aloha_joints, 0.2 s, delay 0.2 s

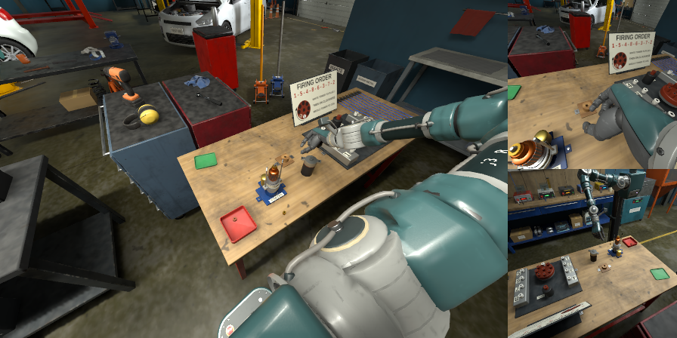R joints 29 113 -72 106 18 -2 131, 395 -537 1062, 37 36 -86, 71 -71 0, 13, tips 15 27 125, 15 67 126, 6 43 74, -10 40 66, -21 39 60. Torso joints 834. Base. Head -38 50. Camera 110 -54 1551, 51 -39 -77, -62 -79 0
[0.513, 1.972, -1.255, 1.850, 0.316, -0.035, 2.288, 0.14, 0.015, 0.027, 0.125, 0.015, 0.067, 0.126, 0.006, 0.043, 0.074, -0.010, 0.040, 0.066, -0.021, 0.039, 0.060, 0.834, 0.000, 0.000, 0.000, -0.664, 0.874]

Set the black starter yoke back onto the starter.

[-0.060, 1.948, -0.835, 1.701, 0.549, -0.222, 2.089, 0.14, 0.015, 0.027, 0.125, 0.015, 0.067, 0.126, 0.007, 0.043, 0.073, -0.010, 0.040, 0.066, -0.021, 0.039, 0.059, 0.834, 0.000, 0.000, 0.000, -0.661, 0.873]
